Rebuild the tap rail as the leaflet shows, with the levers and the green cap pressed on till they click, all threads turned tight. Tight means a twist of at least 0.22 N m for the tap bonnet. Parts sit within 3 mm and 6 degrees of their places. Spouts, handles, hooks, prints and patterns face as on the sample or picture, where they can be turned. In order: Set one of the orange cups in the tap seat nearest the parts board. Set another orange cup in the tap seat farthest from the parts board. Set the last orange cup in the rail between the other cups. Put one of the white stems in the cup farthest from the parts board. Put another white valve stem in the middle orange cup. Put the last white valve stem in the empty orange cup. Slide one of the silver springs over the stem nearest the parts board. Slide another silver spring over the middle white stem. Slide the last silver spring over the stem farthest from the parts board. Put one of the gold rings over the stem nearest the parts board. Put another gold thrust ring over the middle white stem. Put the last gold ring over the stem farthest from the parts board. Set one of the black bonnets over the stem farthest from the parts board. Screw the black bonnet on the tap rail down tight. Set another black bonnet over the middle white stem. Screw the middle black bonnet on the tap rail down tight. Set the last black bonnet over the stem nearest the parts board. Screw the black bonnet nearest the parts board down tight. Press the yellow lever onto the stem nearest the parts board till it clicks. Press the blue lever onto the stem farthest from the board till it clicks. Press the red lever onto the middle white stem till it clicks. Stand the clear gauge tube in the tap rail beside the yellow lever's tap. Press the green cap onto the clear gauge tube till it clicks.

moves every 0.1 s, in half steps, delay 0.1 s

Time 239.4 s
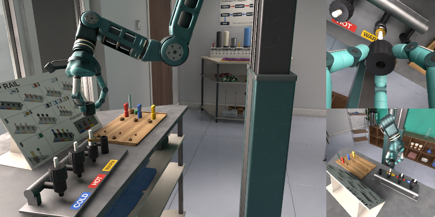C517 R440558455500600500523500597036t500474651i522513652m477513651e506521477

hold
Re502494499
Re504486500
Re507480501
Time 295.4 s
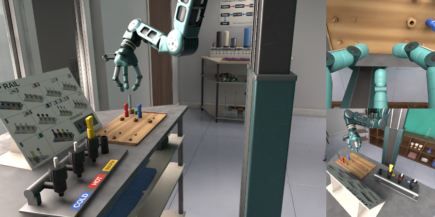C517 R462563543499600500573500568038t500473653i523514652m476514652e514515503

R524508605
R523508603502502499500
R522510597
R517520570
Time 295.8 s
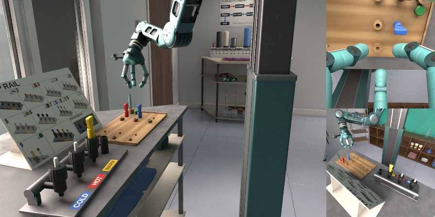C517 R467565566499600500574500568038t500473653i523514652m476514652e511508519

R512526539
R504518516
hold
hold
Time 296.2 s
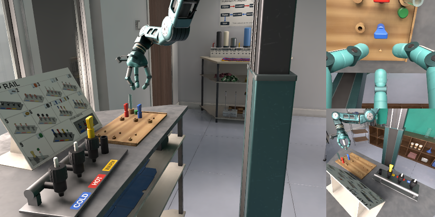C517 R469569571500600501574500568038t500473653i523514652m476514652e510505524

R501500497
R501502497499500498500
R500510500e498508501
R498526501e500526500
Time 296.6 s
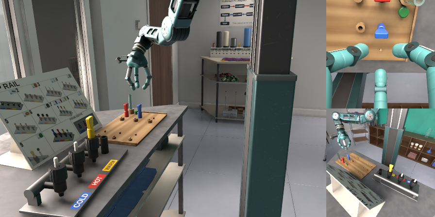C517 R469570571500600500574500568038t500473653i523514652m476514652e510506524

R500540500e500540500
R500548500e500544500
R500548500e500544500
R500540500e502544499
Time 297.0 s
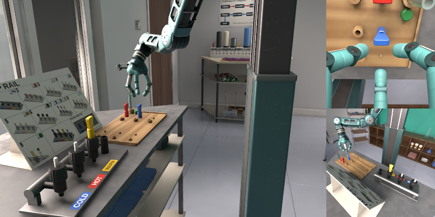C517 R469580571500600500574500568038t500473653i523514652m476514652e510515524

R500526500e502536499
hold
hold
hold
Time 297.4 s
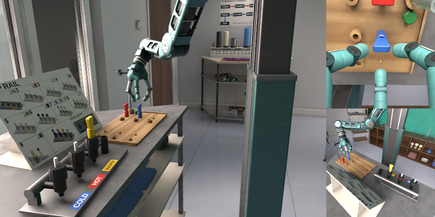C517 R469583571500600500574500568038t500473653i523514652m476514652e510520524

hold
R501514502
R500530504
R500546504
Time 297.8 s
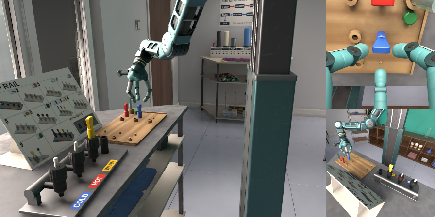C517 R469586571500600500574500568038t500473653i523514652m476514652e510519524

R501556502
R500558500
R498552501
R500540500
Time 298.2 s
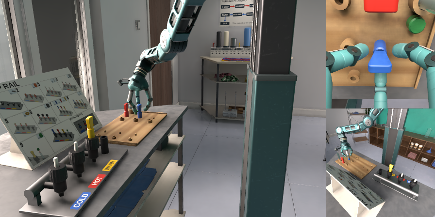C517 R469598572501600500574499568038t500473653i523514652m476514652e508515529

R500526500
R500512500
R499504498
hold
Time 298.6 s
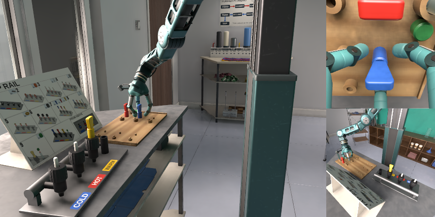C517 R469602572500600500574499568038t500473653i523514652m476514652e507513531

Rt500503500i498499500m502499500
Rt500506500i496498500m504498500
hold
Rt500506500i496497500m504498500
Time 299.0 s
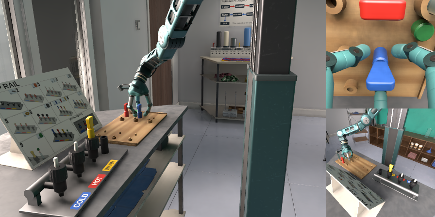C517 R468602572500600500574499568031t500477653i521512652m479512652e507513531

Rt500506500i496497500m504498500
Rt500506500i496497500m504498500
Rt500506500i496497500m504498500
Rt500506500i495497500m504498500
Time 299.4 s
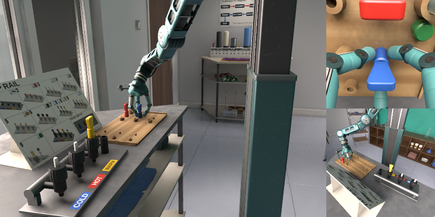C517 R469602572500600500574499568020t500484653i516509653m483510652e507513531

Rt500501500m504498500
Rt500502499i498499499m501499499
Rt500515492i483490489m517490490
Rt500528482i468482474m531482475
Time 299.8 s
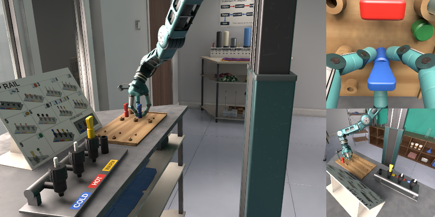C517 R469602571500600500574500568016t500485653i514508653m485509652e507513531

R500496500t500536474i460477462m540477463
R501478502t500534475m538478465
R500456500m537479467
R498430492i460477462
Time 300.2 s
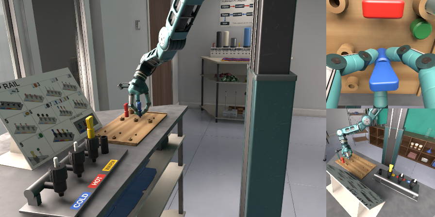C517 R468597572500600500574499568013t500488651i514508652m487507650e508516528

R495414478
R491418453
R483432430500498500500
R478450412
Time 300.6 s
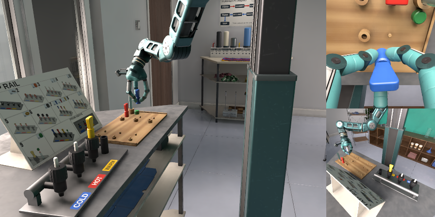C517 R466580562500600501573499568013t500488651i514508652m487508650e511524516

R475466402
R475476398497498499500
R475478398
R475480398
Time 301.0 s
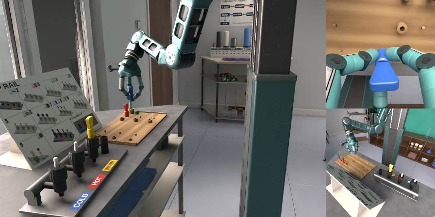C517 R461573541500600501573499569013t500488651i514508652m487508650e514530502

R475480398500498500500
R475480398
R476480399498498501500
R476480399
